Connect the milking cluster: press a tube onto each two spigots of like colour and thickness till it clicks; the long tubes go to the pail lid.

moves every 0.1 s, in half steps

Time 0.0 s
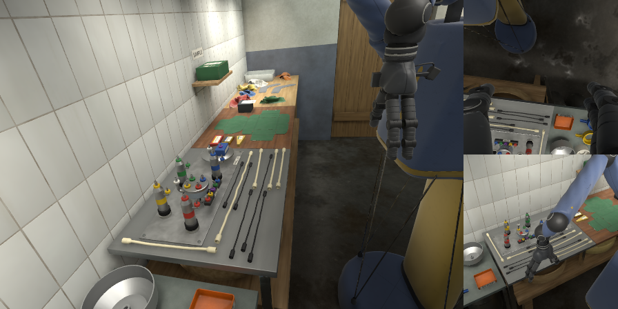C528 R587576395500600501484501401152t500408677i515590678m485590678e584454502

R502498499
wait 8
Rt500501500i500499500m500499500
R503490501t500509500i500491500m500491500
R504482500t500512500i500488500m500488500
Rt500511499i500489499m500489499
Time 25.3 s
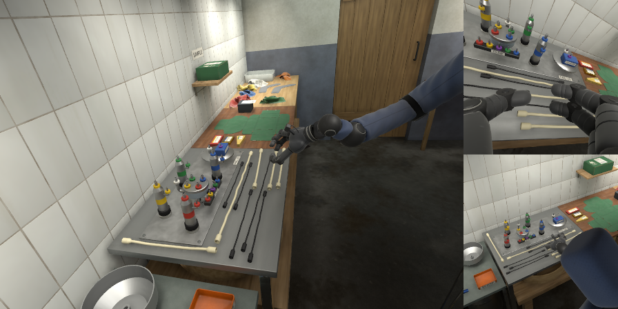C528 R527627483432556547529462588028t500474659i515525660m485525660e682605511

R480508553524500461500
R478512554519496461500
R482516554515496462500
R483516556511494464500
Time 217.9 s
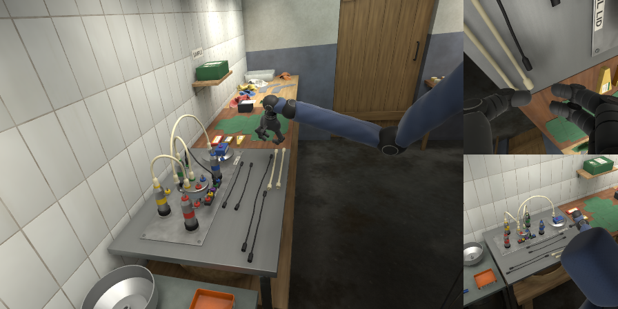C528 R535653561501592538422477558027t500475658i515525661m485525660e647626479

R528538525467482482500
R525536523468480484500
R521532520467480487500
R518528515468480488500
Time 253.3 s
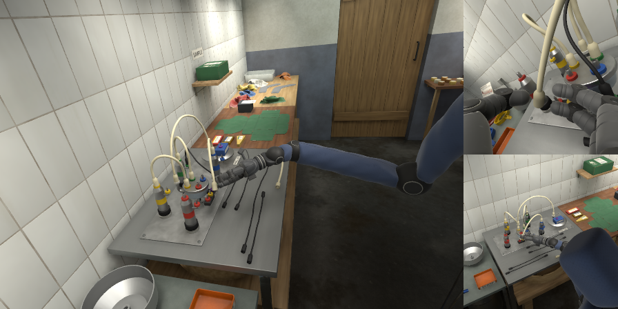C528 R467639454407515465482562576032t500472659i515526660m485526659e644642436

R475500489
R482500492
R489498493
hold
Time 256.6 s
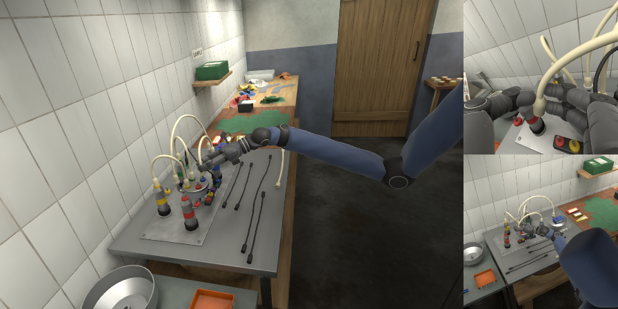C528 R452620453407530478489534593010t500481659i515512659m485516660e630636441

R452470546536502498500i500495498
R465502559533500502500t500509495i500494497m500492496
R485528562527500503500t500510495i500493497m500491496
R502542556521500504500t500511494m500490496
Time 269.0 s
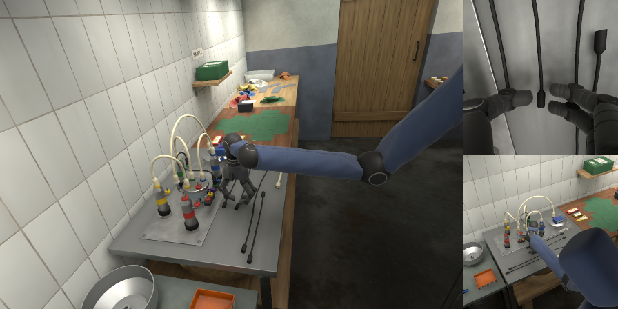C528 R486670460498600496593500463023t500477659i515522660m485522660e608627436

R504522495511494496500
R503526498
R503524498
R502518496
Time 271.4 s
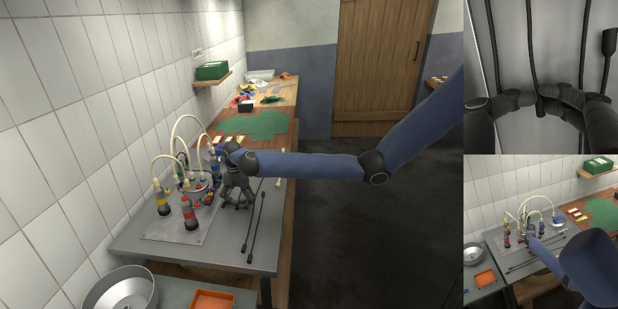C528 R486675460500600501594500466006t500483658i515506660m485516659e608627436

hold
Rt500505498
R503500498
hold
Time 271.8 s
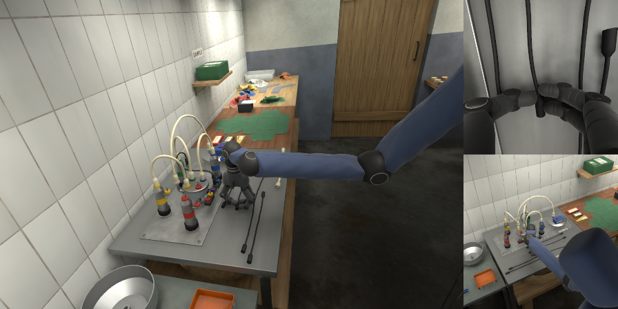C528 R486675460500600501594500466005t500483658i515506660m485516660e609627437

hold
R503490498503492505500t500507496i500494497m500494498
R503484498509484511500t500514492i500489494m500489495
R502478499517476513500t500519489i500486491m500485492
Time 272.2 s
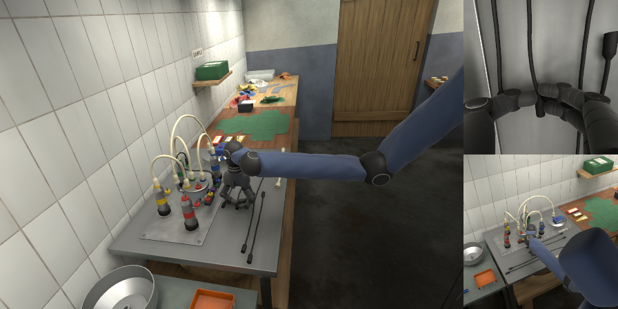C528 R486674460496600503596505471004t500484658i515505660m485515660e611628436

R503472501522470515500t500515491i500488493m500487494
R500470504527468515500t500511494i500491495m500490496
R499472507529466515500t500513493i500490494m500488495
R498472513532464512500t500511494i500491495m500490495
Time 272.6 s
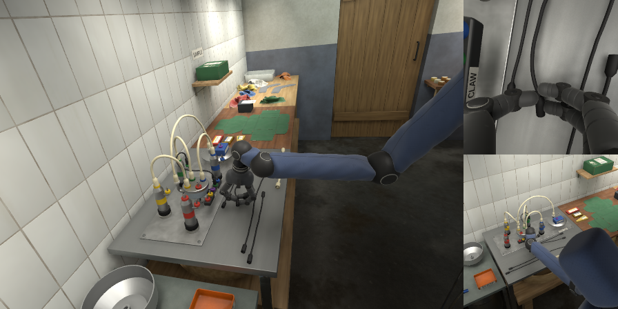C528 R486670461485597517598517492003t500485658i515505660m485515660e620632442

R498474513534464511500t500513492i500489494m500488494
R498472517534464511500t500515491i500487493m500486493
R499472519532466512500t500517489i500486491m500484492
R499468519527470519500t500519488i500484490m500483491
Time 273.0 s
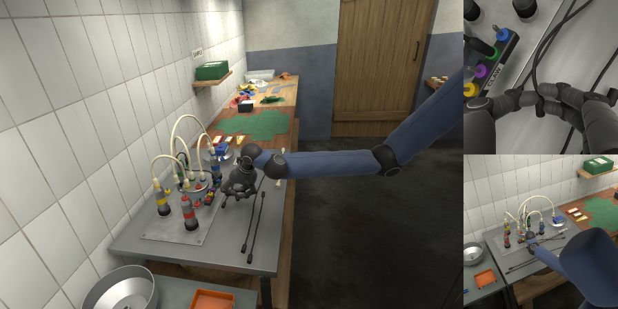C528 R484664466469588535594523526002t500485658i515504660m485515660e629631455

R502470520522472527500t500521486i500483489m500481490
R504470519519476533500e583540471
R505470520514482536500t500521486e584542454
R503472521511484540500e583542444
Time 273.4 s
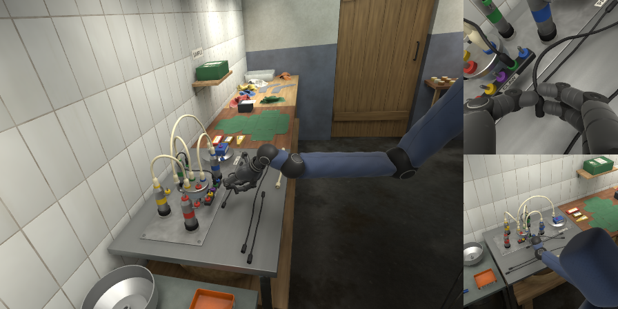C528 R484658470445574539581537546001t500485658i515504660m485514660e644638453

R502474520511484540500
R504476519513484539500
R502474520515484538500i500483489
R499476519515484538500e561506509
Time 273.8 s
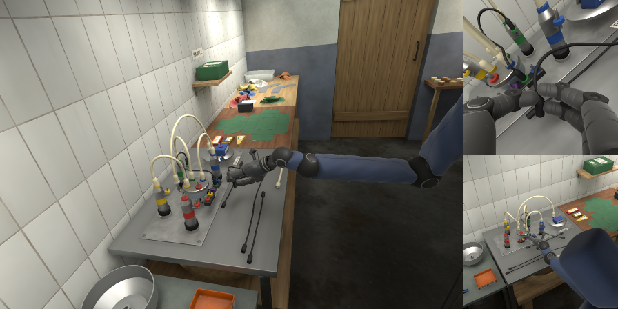C528 R483652474423553536563551558001t500485658i515504660m485514660e660643446

R498476517515482535500
R497476515519480533500
R496476516522478531500
R493476516525476527500
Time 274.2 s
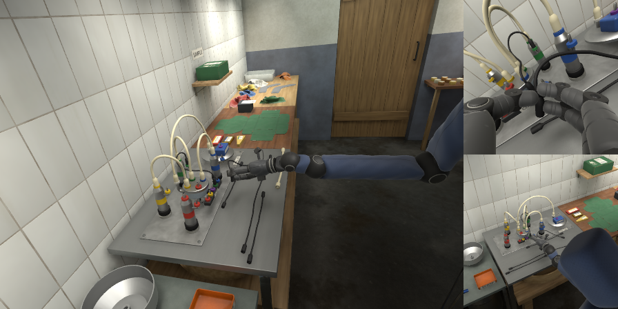C528 R481647478409529530541555572001t500485658i515504660m485514660e670642452

R491476517527474524500
R488472519528470521500e510466586
R483474519529468515500e500456597
R477472520531468510500e485448603
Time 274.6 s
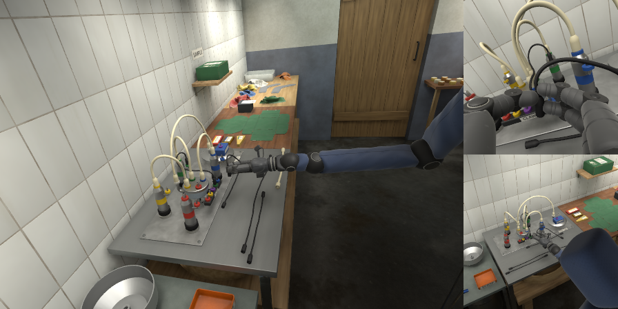C528 R477642481402511514517543589001t500485659i515504660m485514660e673636468

R470474520532466507500
R463480516528466505500
R461484516524470502500
R461492513519476505500
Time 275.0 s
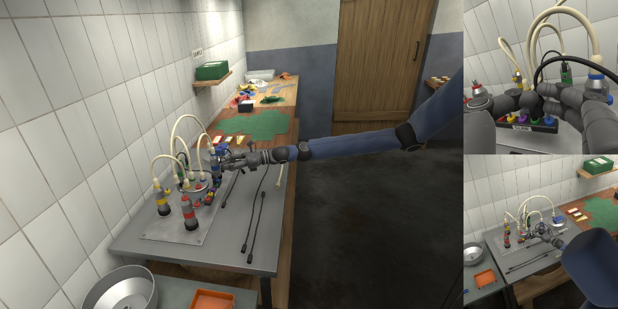C528 R470638484400506493494524597001t500485659i515503660m485514660e665625486

R466504508515484505500
R473510501510490506500i500484490m500483491
R483510498507494505500t500517489i500487492m500485492
R493504499t500514492i500489494m500488494
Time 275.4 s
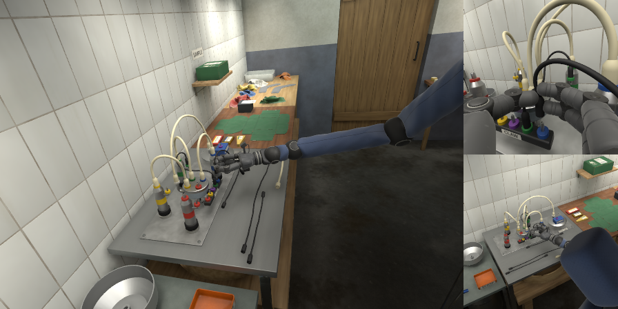C528 R464640485401502485485516598001t500485659i515503660m485514660e658621490

R499498498501500502500t500511494i500492496m500491496
hold
Rm500490495
R502496499
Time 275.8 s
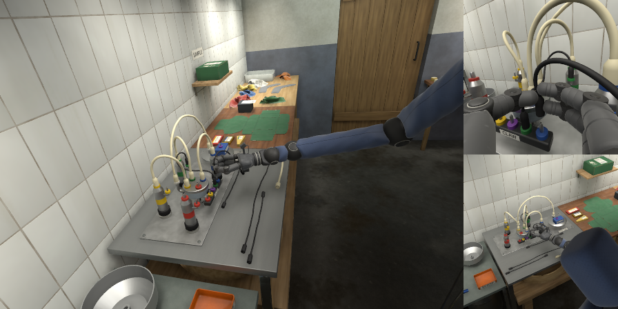C528 R463641485401501484485515598002t500484659i515504660m485515661e657621489

hold
R501498497
hold
hold
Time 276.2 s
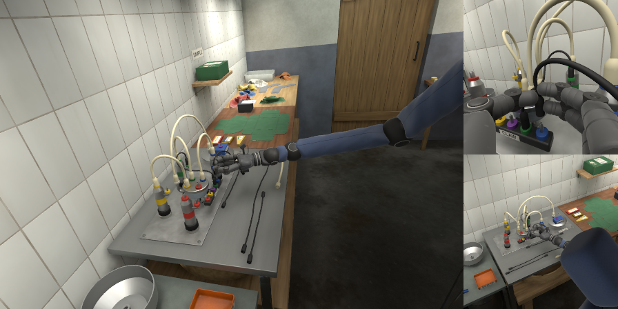C528 R463641485401501484485515598002t500484659i515504660m485515661e657622489

hold
hold
hold
hold
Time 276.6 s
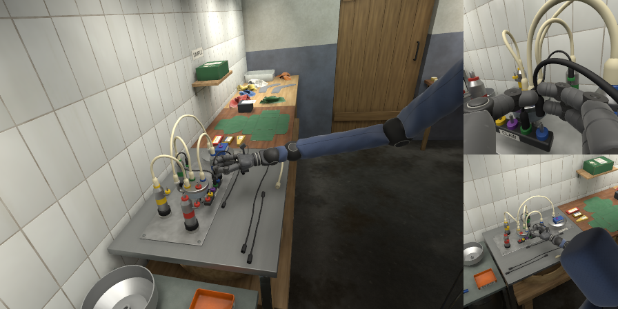C528 R463641485401501484485515598002t500484659i515504660m485515661e657622489

hold
hold
R503500498503498501500
R506506499
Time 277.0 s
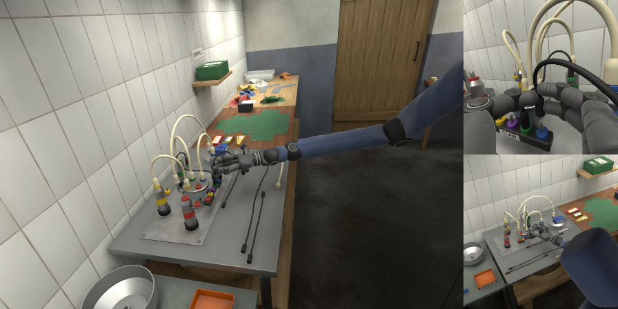C528 R463641485401501484485515598002t500484659i515504660m485515661e657621489

R508508498503498501500
R505508497503500501500
R503506498
R503506498
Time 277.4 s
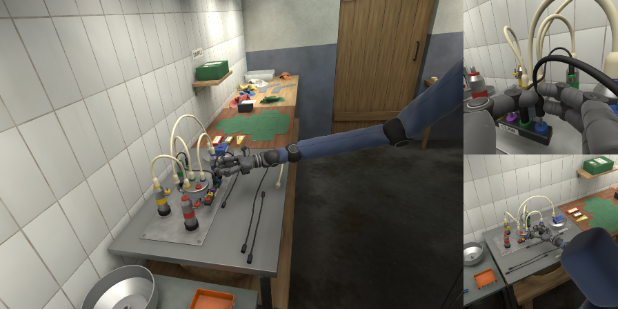C528 R463644485401501483484513598002t500484659i515504661m485515661e657622489

R503506498
R502506499
R502506499
R503506498
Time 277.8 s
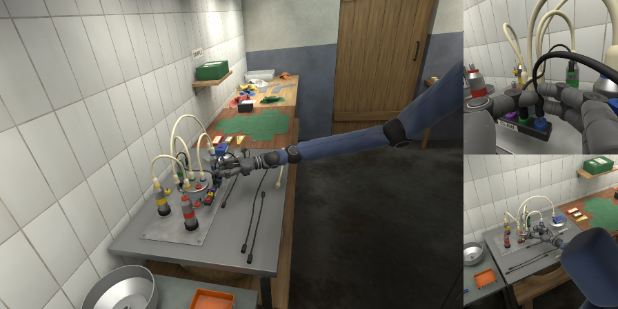C528 R463646485401501483484513598002t500484659i515504661m485514661e657622488

R503508498t500512493i500491494
R502510499t500513492m500489494
R502514499t500515491i500488493m500487493e489496501
R502518499t500517489i500487491m500485492
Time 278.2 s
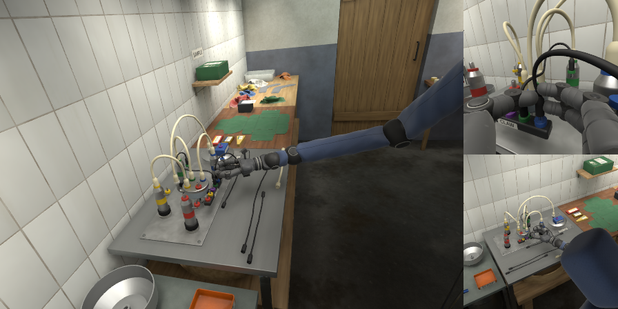C528 R464647485401501483484513598002t500484659i515504661m485514661e657622488

R502516499t500519488i500485490m500484491
R503516498t500521486i500484489m500482490
R503520498t500522485i500483488m500481489
R503524498
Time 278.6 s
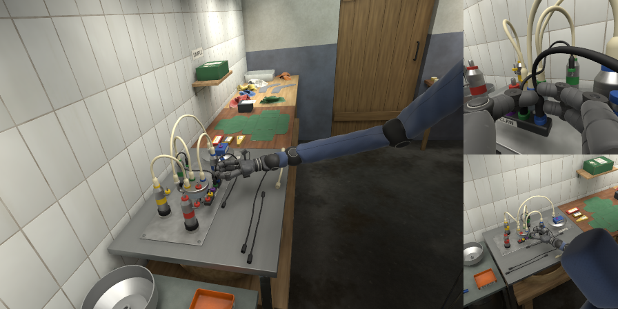C528 R463648485401501483484513598002t500485659i515503660m485514660e656622488

R503526498
R503530498
R503532498
R504528500
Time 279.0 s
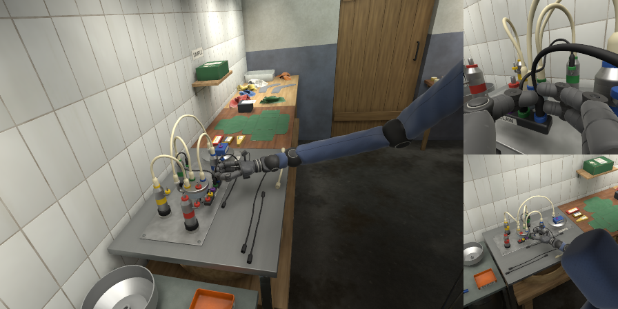C528 R463649485401501483484513598002t500484659i515503660m485514660e655622487

R504532500
R503536501
R502540499
R499500498500500500500
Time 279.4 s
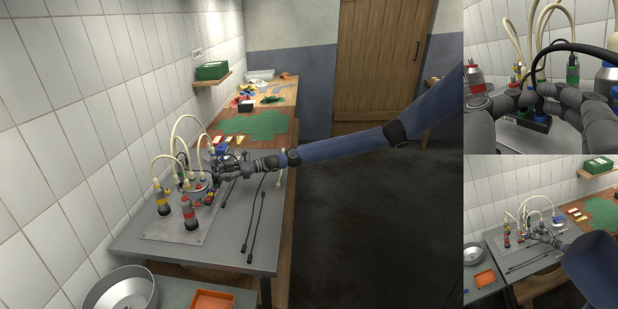C528 R463650485401500483484513598002t500484659i515503660m485514660e655622487

R502500499
hold
hold
hold
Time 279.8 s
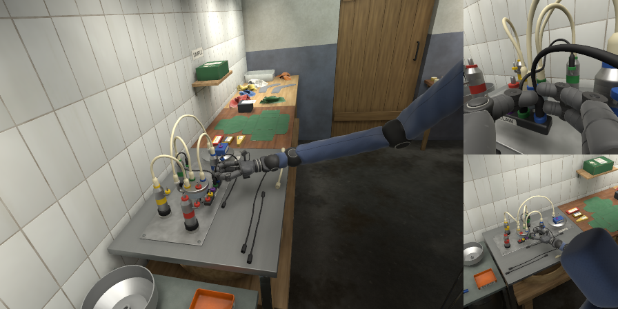C528 R463649485401501483484513598001t500484659i515503660m485514660e656623487

R502502499500500500500
hold
R504498500
R504492500
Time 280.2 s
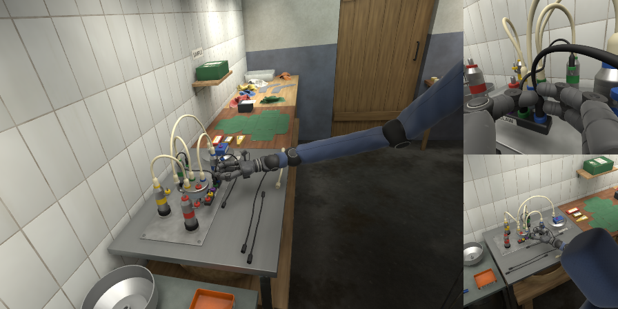C528 R463649485401501483484513598001t500484659i515503660m485514660e656622487

hold
hold
Rt500521486i500485489m500483490
Rt500512491i500496494m500491494
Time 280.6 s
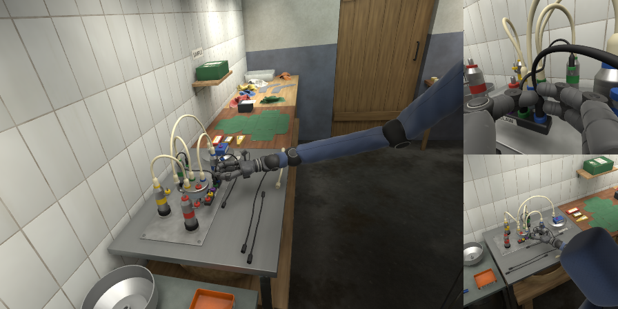C528 R463649485401501483484513598001t500484659i515503660m485514660e657622487

R504492500t500498499i500512499m500503499
Rt500491501i500519500m500508500
Rt500490502i500518501m500509500
Rt500493500i500511501
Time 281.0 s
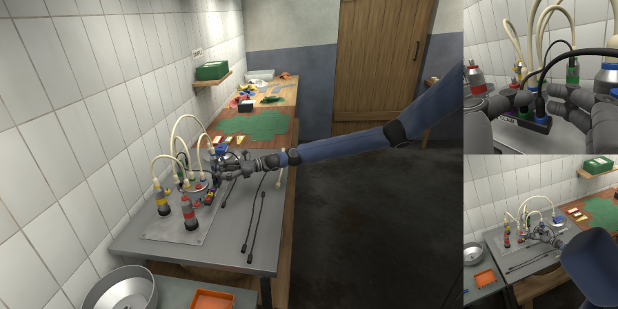C528 R464649485401501484484513598022t500476660i515519659m485522660e657622487

Rt500498499i500508501m500503500
hold
Rt500501500i500505501m500499500
hold
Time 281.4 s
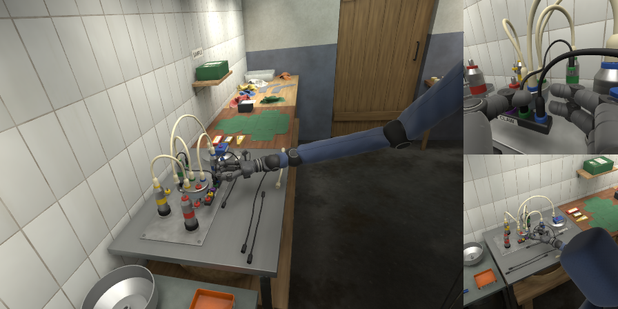C528 R464649485401501484484513598025t500476659i515523660m485523660e657623487

hold
hold
R504494500i500502500
R507492501
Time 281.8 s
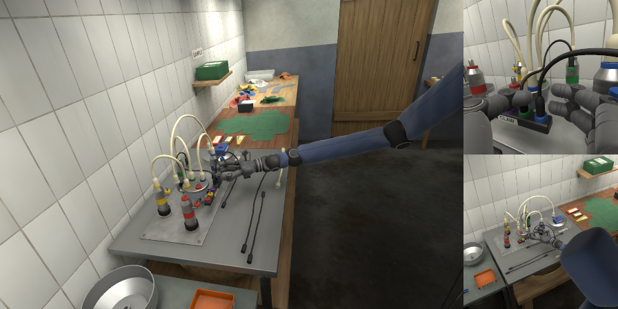C528 R464649485401501484484513598025t500476659i515525660m485523660e657623487

R513492502i500501500
R520492503
R525490504i500500501
R532492503i500499500
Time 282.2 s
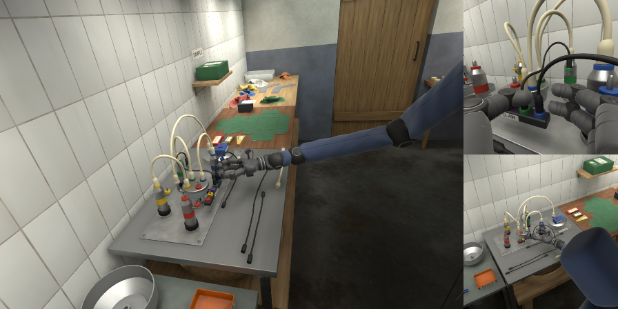C528 R467648486401501484484513598025t500476659i515525660m485523660e661623488

R537492500502502499500i500498500
R540496498502510499500e539508496
R549502493503516501500t500497500i500501500m500503500e548520479
R566518486504522500500e564530463
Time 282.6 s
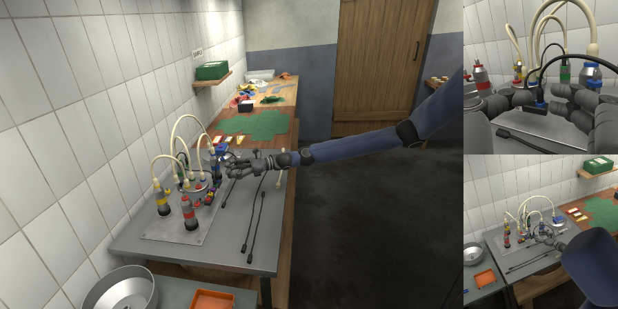C528 R476648486401502490490512599025t500475659i515524660m485523660e670624488

R581530484505524497500t500494500i500506500m500507500
R591542490509520492500t500494500i500506500m500506500
R588546510515514489500
R572542542520502486500t500496500i500504500m500504500
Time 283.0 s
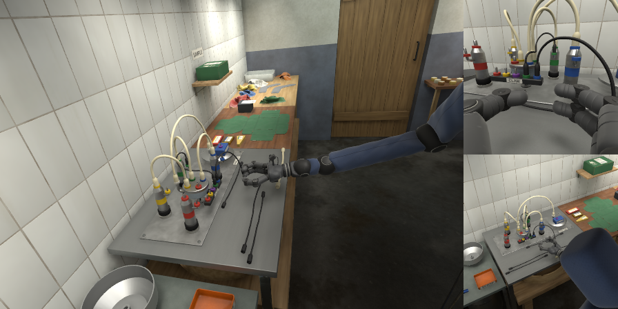C528 R495658487400509504505503600039t500468659i515530661m485530660e687628482

R554530571522492483500e534442580
R535514590522486483500e513420603
R525504596521482484500e499416604
R519496595517482486500e491418593
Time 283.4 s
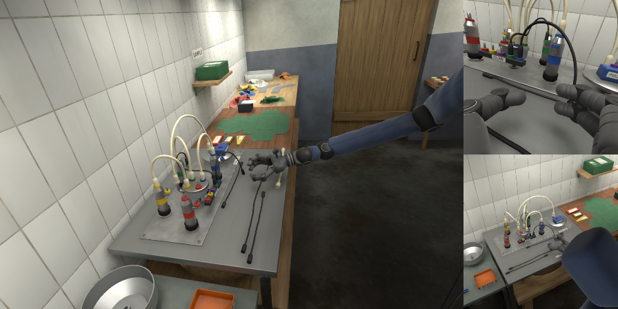C528 R502662506402520496494488599043t500466659i515532661m485532660e692614500

R520496588514484488500e489426578
R519498574509486492500e488438560
R518504559509488495500
R508510542505492497500
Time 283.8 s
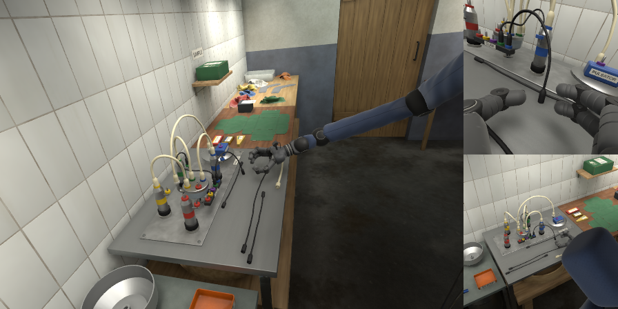C528 R505663520404525489484482597043t500466659i515532661m485532660e691601513

R500512525503496498500
R498506508
hold
hold
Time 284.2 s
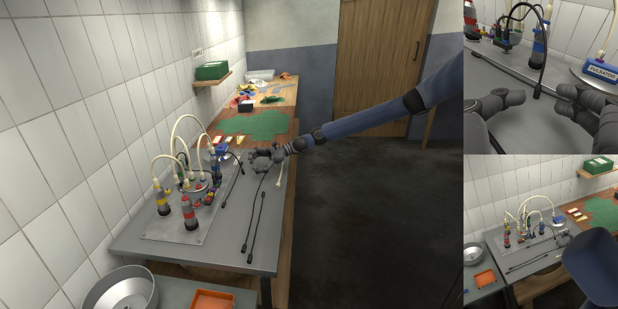C528 R505665523404526488482480596043t500466659i515532661m485532660e689600514

hold
R502496499
R502496499499500498500i500497500m500497500
R492498498496502493500t500508500i500494500m500495500
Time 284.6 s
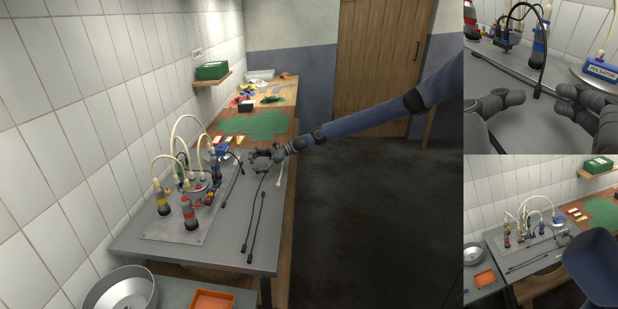C528 R505665523405527488482481597042t500466659i515531661m485531660e689600514

R479500496494504485500m500495500
R471502494491506480500t500505500i500495500m500495500
R470504492490506478500t500502500m500496500
R470504492488506479500t500500499i500497499m500498499
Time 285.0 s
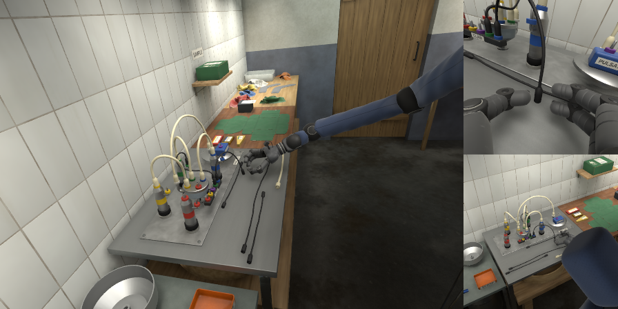C528 R499667522409539489484490598029t500474659i515525661m485525660e682598516

R472502495488506479500t500499500i500499500m500498500
R473504497494504485500t500501499i500497499m500497499e453490506
R475506496t500506497i500494497m500494498e459498500
R480508493499500498500t500501500i500501500m500500501
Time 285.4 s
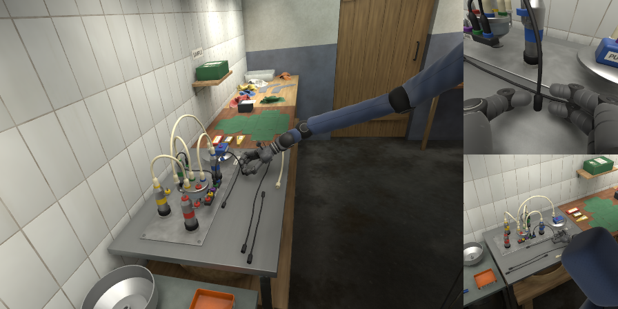C528 R492669522412546490486496599022t500477657i515521659m485521659e674597517

R485504495m500502501
R494500497
hold
R502496499
Rt500506500i500495500m500495500
